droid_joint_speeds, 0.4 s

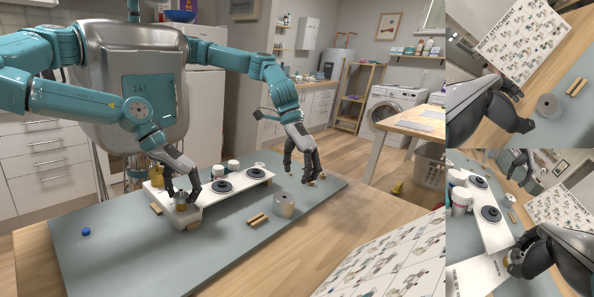R joints 85 45 -105 115 39 -52 64, 474 -133 88, 2 0 -100, 91 43 2, 33, tips 14 22 124, 24 69 125, 7 71 125. L joints 87 27 -96 72 61 -48 43, 640 133 126, 2 0 -100, -97 26 -2, 52, tips 15 -13 125, 24 -80 126, 6 -80 125. Torso joints 373. Base. Camera 898 -439 436, -63 67 -39, 71 70 5

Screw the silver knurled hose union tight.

[-0.22, -0.58, 0.25, -0.14, -0.09, -1.60, 1.71, 0.81, 0.000, 0.000, 0.000, 0.000, 0.000, 0.000, 0.000, 0.000, 0.000, 0.00, 0.00, 0.00, 0.00, 0.00, 0.00, 0.00, 0.45, 0.000, 0.000, 0.000, 0.000, 0.000, 0.000, 0.000, 0.000, 0.000, 0.000, 0.000, 0.000, 0.000]
